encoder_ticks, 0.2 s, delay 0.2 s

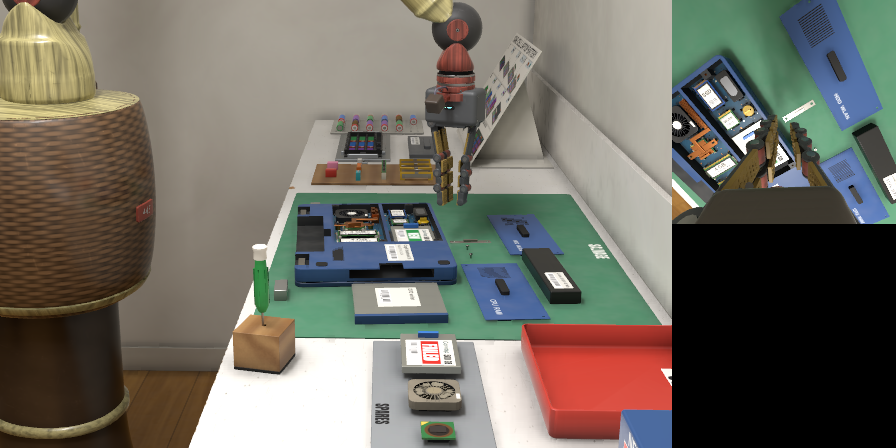R joints -9 43 27 66 0 44 -66, 727 112 86, 1 0 -100, 97 -25 1, 18. Torso joints 300. Base. Camera 939 -1522 511, -24 93 -28, 97 25 -1
1944,2535,2351,2796,2046,2550,1293,18,300,0,0,2048

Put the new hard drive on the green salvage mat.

1945,2473,2388,2870,2045,2511,1666,18,299,0,0,2048
